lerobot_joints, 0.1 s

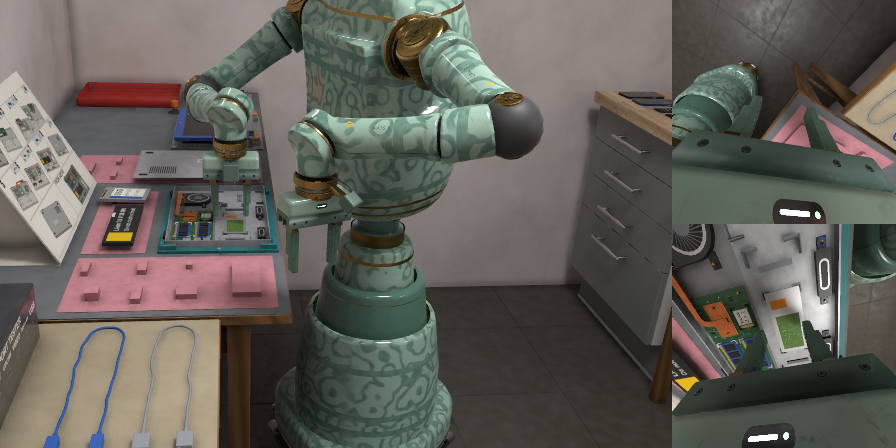R joints 59 15 -79 110 99 -126 62, 354 -12 842, 0 0 -100, -94 35 0, 50. L joints 56 81 -65 127 105 -97 -14, 349 360 895, 0 -1 -100, 100 0 0, 60. Torso joints 319. Base. Camera 853 1350 1446, -44 -80 -40, -89 46 5
{"right_j1.pos": 59.4, "right_j2.pos": 15.2, "right_j3.pos": -78.7, "right_j4.pos": 109.5, "right_j5.pos": 99.3, "right_j6.pos": -126.3, "right_j7.pos": 61.9, "right_grip.pos": 46, "left_j1.pos": 55.8, "left_j2.pos": 80.8, "left_j3.pos": -64.7, "left_j4.pos": 127.2, "left_j5.pos": 104.9, "left_j6.pos": -96.9, "left_j7.pos": -14.3, "left_grip.pos": 54, "t1.pos": 318.8, "forward.pos": 0.0, "left.pos": 0.0, "turn_left.pos": 0.0}

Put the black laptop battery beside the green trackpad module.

{"right_j1.pos": 62.9, "right_j2.pos": 16.3, "right_j3.pos": -75.3, "right_j4.pos": 106.1, "right_j5.pos": 103.4, "right_j6.pos": -127.0, "right_j7.pos": 57.6, "right_grip.pos": 66, "left_j1.pos": 55.8, "left_j2.pos": 80.8, "left_j3.pos": -64.7, "left_j4.pos": 127.2, "left_j5.pos": 104.9, "left_j6.pos": -97.0, "left_j7.pos": -14.2, "left_grip.pos": 54, "t1.pos": 319.0, "forward.pos": -0.1, "left.pos": 0.0, "turn_left.pos": 0.0}
